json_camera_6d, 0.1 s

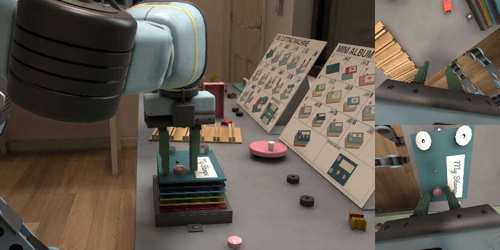R -13 66 688, 0 96 27, 97 -6 21, 38. L -50 -48 963, -1 96 27, -74 18 -65, 42. Base. Camera 348, 0 -96 -27
{"right": {"position": [-0.013, 0.066, 0.688], "rotation": [-0.223, -0.262, 0.939, 0.975, -0.064, 0.213], "gripper": 0.038}, "left": {"position": [-0.050, -0.048, 0.963], "rotation": [0.677, 0.200, -0.708, -0.736, 0.177, -0.654], "gripper": 0.042}, "base": [0.000, 0.000, 0.000]}

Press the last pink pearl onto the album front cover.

{"right": {"position": [-0.010, 0.061, 0.683], "rotation": [-0.222, -0.262, 0.939, 0.975, -0.063, 0.213], "gripper": 0.038}, "left": {"position": [-0.050, -0.048, 0.963], "rotation": [0.678, 0.199, -0.708, -0.735, 0.177, -0.654], "gripper": 0.042}, "base": [0.000, 0.000, 0.000]}
